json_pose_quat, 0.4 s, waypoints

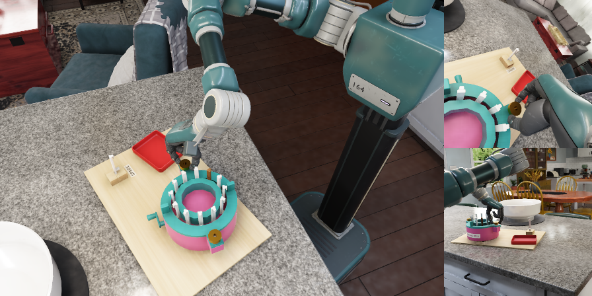R 550 -161 109, 2 4 -100, 39 -92 -3, 13, tips 15 27 124, 15 67 126, 6 43 74, -10 40 66, -21 39 60. Base. Camera 785 282 721, -41 -52 -75, -78 62 -1
{"arm": {"position": [0.550, -0.161, 0.109], "rotation": [0.017, -0.980, -0.200, -0.014], "gripper": 0.013, "thumb": [0.015, 0.027, 0.124], "index": [0.015, 0.067, 0.126], "middle": [0.006, 0.043, 0.074], "ring": [-0.010, 0.040, 0.066], "little": [-0.021, 0.039, 0.060]}, "base": [0.000, 0.000, 0.000]}

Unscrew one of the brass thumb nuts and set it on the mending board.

{"arm": {"position": [0.551, -0.162, 0.109], "rotation": [0.016, -0.897, -0.442, -0.017], "gripper": 0.000, "thumb": [0.015, 0.037, 0.121], "index": [0.016, 0.055, 0.122], "middle": [0.006, 0.043, 0.071], "ring": [-0.010, 0.040, 0.063], "little": [-0.021, 0.039, 0.057]}}
